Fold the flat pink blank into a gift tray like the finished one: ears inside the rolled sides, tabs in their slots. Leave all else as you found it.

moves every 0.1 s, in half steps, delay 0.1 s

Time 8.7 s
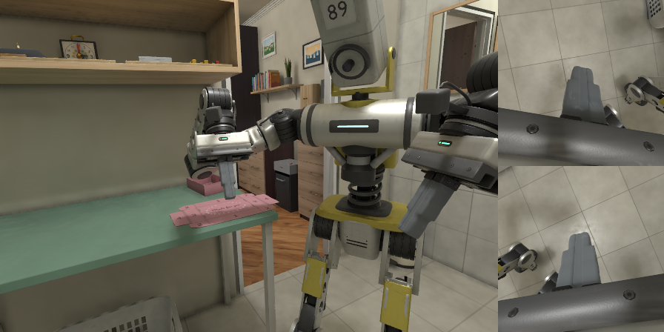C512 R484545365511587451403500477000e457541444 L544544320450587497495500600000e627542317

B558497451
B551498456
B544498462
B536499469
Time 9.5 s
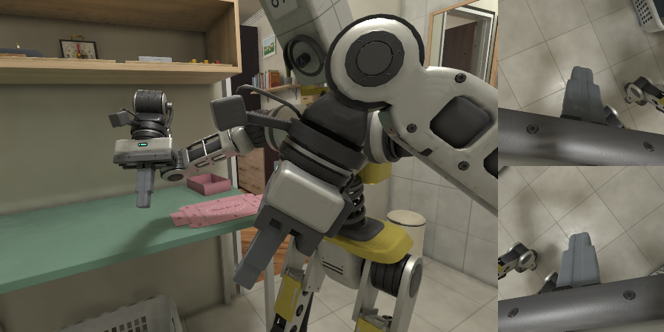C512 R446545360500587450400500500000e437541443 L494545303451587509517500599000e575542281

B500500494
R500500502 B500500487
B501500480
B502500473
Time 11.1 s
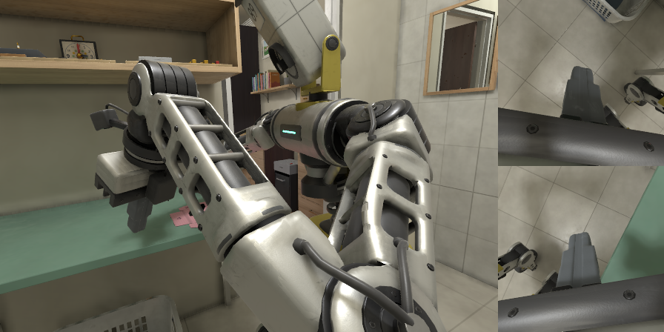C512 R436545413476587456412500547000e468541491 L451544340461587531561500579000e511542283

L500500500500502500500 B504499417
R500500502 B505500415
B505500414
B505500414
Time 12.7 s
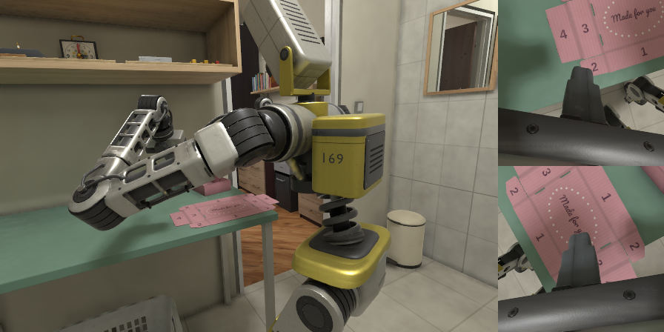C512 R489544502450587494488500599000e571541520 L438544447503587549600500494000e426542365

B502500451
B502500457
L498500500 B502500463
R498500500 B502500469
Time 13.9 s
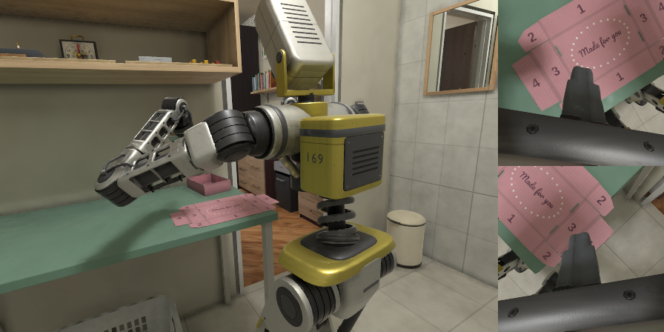C512 R513545512450587506512500599000e597541511 L451544471514587547596500472000e419542394

R484518491500492500500 L499512518502508500500
R463538480500482500500 L498526538502518500500
R445556471500474500500 L497538554502528502500
R434566463500470500500 L497544564504532502500
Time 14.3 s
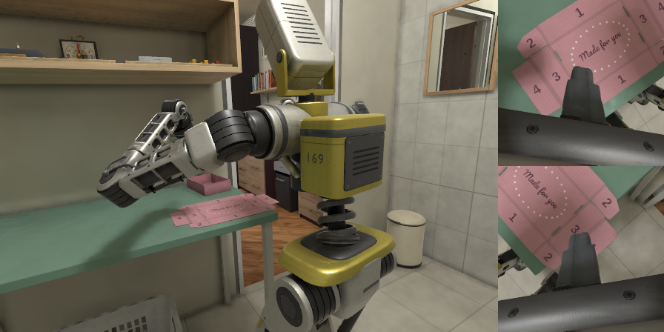C512 R509548510450587503506500600000e595543511 L450547475517586547594500466000e420543396

R430570459500468500500 L497548568506534502500
R430572461500468500500 L497548568506534502500
R430572461500468500500 L497546568504536502500
R432570461500466502500 L497546568504536502500
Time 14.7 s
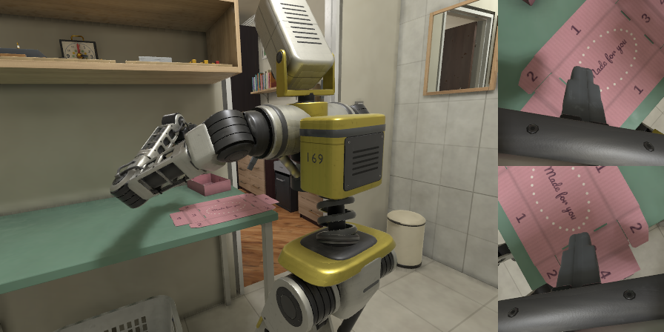C512 R495563502451587491483500598000e584551509 L450557489528585544583502444000e424547404

R434570461500466502500 L495548568506534502500
R440570465500470500500 L495548568506534502500
R453568474500480500500 L495546568506534502500
R467564484 L495546566506534502500
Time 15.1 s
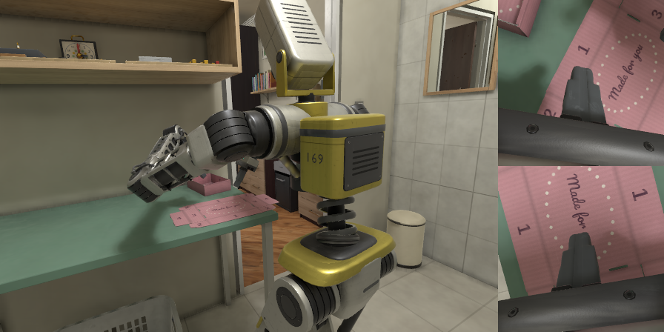C512 R481578494455587480459500591000e573556505 L449567504538584538565505424000e429547415

R479556489 L499548558506532502500
R486546493 L502550548504528502500
R492526496 L508554534502516502500
L513558519
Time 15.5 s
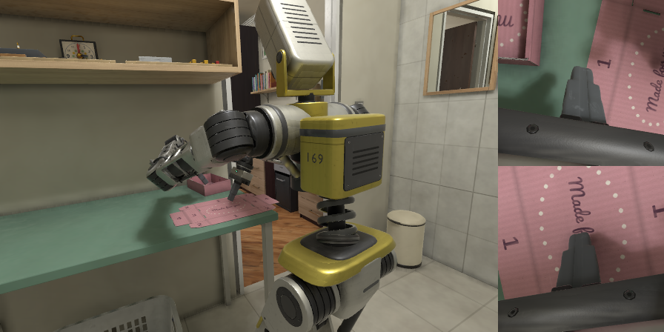C512 R475590491455587478456500590000e570560502 L449578516546583531546508411000e437543429

R500500500 L514556509
L512546505
L508526502
hold
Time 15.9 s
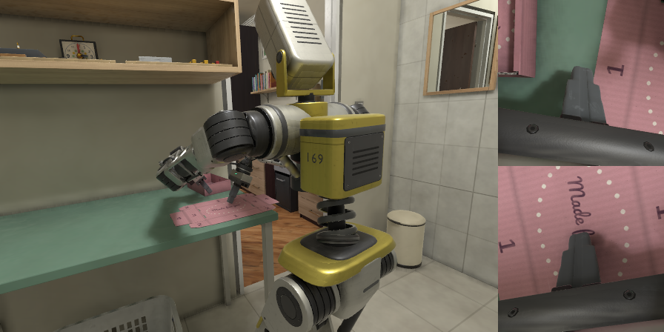C512 R475592491455587478456500590000e570561502 L451589519546584530544509410000e441546432

hold
hold
R500514502
R500530502500498500500
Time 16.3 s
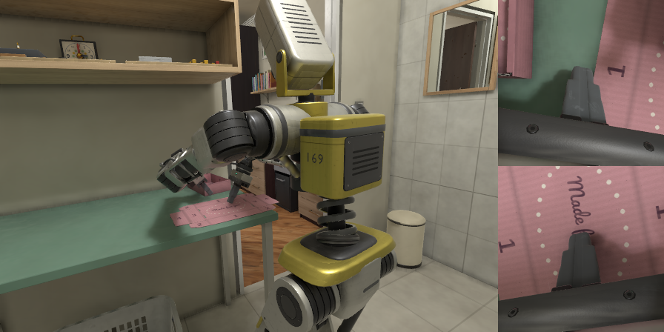C512 R475592491455587478456500590000e570561502 L452590519546584530544509411000e441546431

R502538500
R502532498
R502530498
hold
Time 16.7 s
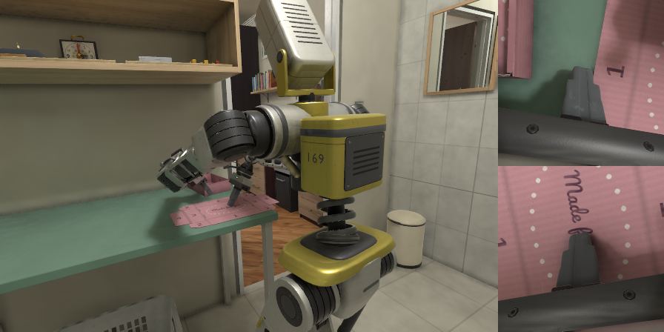C512 R475595491454586478455499590000e571562501 L452590519545584531544509411000e441546431

hold
hold
L498514502
L498526500
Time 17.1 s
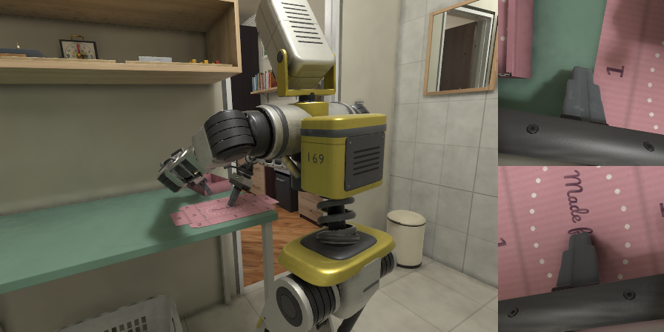C512 R475595491453586478455499590000e571562501 L452590519545584531544509411000e441546431

L500532500
L500528498
L502518494
L502506492
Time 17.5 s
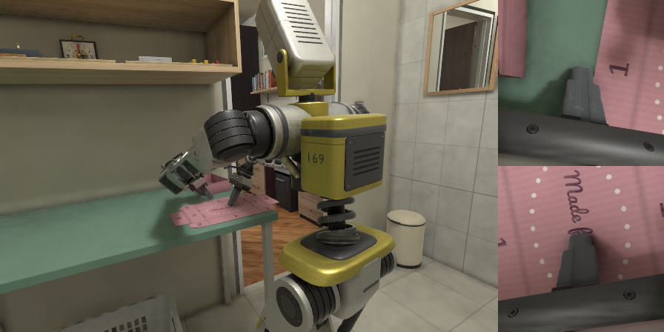C512 R475595491453586478455499589000e571562501 L452595518546584530544509411000e442548431

L504504490
L504502492
L502496496
L502490496
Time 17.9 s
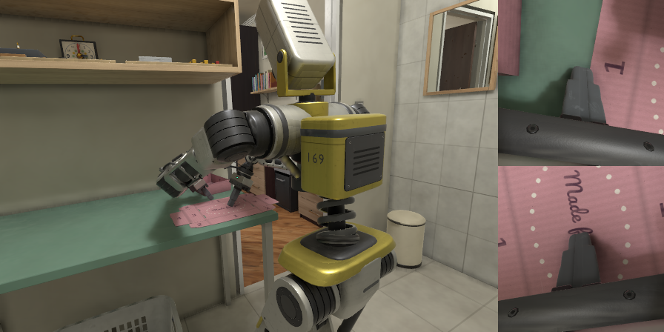C512 R475595491453586478455499589000e571562501 L453595517545584531544510411000e441550429

L502488496492500494500
L502488496484500491500
L504484492479502489500
L506478490477502489500
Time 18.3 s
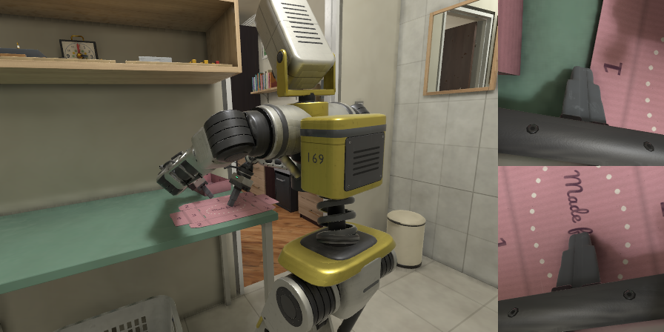C512 R475595491454586478455499589000e571562501 L453593517547584528545504411000e442547431

L505478488475502489500
L505482488475500489500
L507488484480500491500
L509490480486502493500
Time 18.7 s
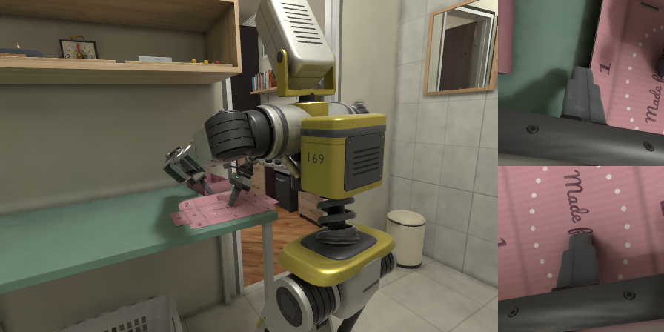C512 R475595491453586478455499589000e571562501 L454588515554583515544487411000e445540438

L513492473
L516494467498500498500
L518498461502500502500e469552443
L520498457508500504500
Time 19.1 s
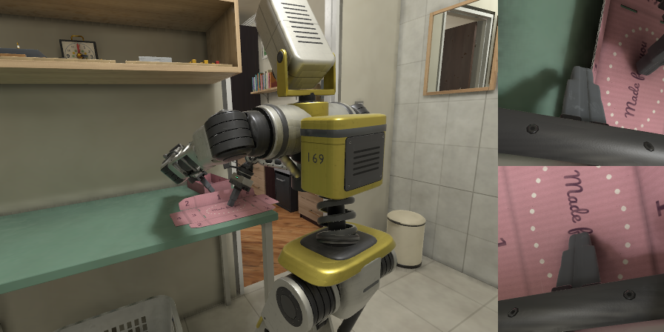C512 R475595491453586478455499589000e571562501 L456585510556582511544482412000e442542434

L520504459508502506500
L518512461506502504500
L514520467506500502500
L513524471504500502500
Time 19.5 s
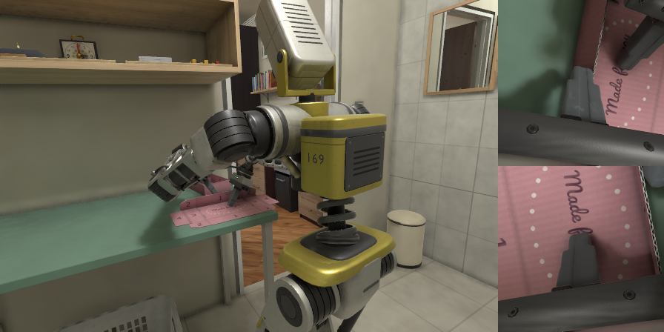C512 R475595491453586478455499589000e571562501 L460585502553584516544489411000e437552423

L507522482
L504518490
hold
hold
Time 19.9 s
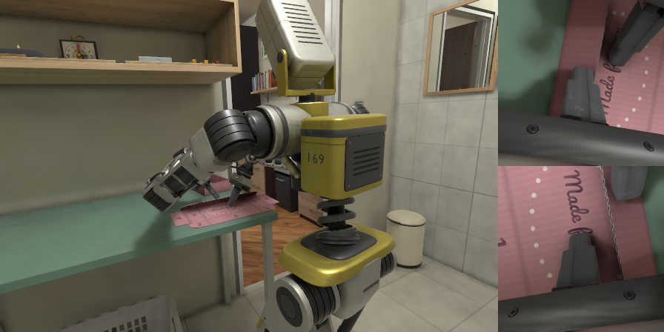C512 R475595491453586478455499589000e571562501 L462588498552584518544492411000e436555417

hold
hold
hold
L494490500
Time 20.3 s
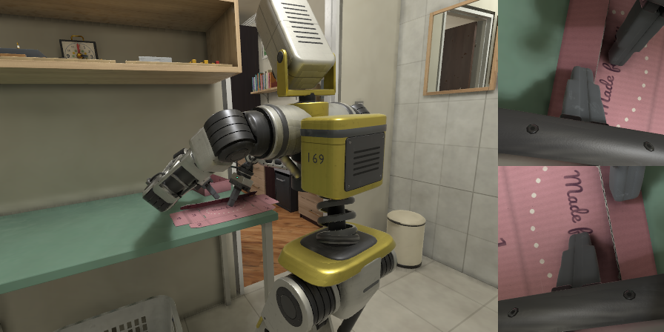C512 R475595491453586478455499589000e571562501 L462589498552584518544492411000e436555417

L492474500
L497468486
L509474468
L519484443
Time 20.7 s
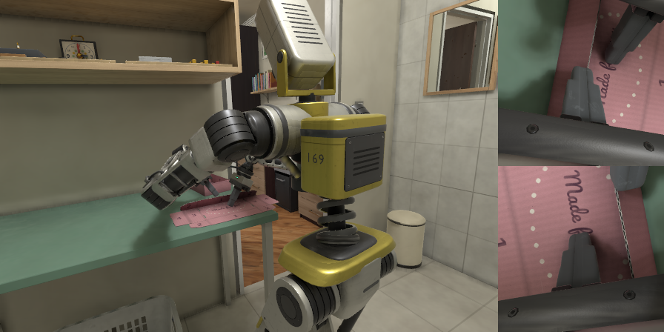C512 R475595491453586478455499589000e571562501 L462584497552584518544492411000e434554417

L531492425
L536498414
L540502412e490524424
L544510414
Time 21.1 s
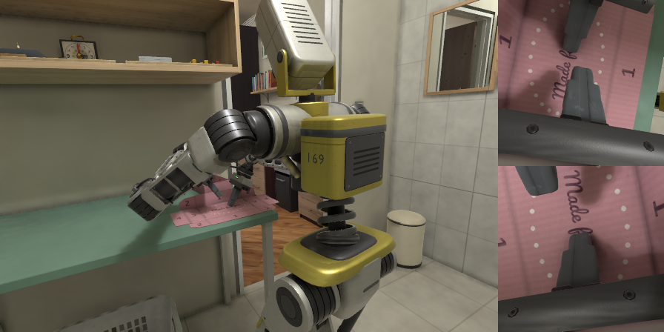C512 R475595491454586478455499589000e571562501 L468582482551584518544492411000e430557404

L546520418
L546528422
L545532430
L534538450
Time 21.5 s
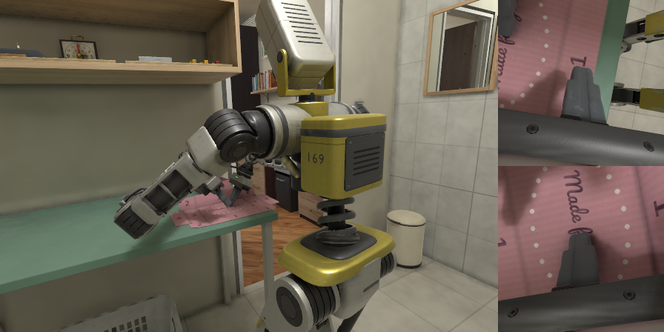C512 R475595491453586478455499589000e571562501 L478585463551584518544492411000e429561388

L521542473
L508542492
L498538502
L492524510
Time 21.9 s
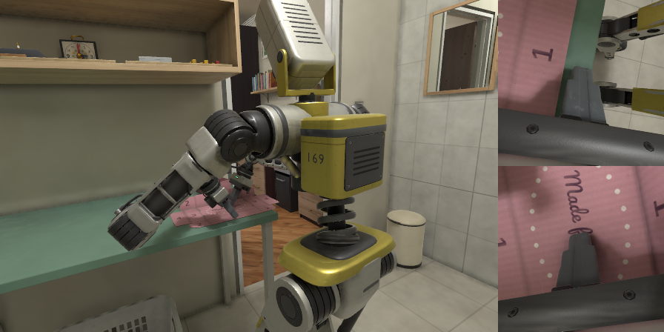C512 R475595491453586478455499589000e571562501 L483593456552584518544492411000e431564380

L493508512
L493504516
L493500516
L494496510
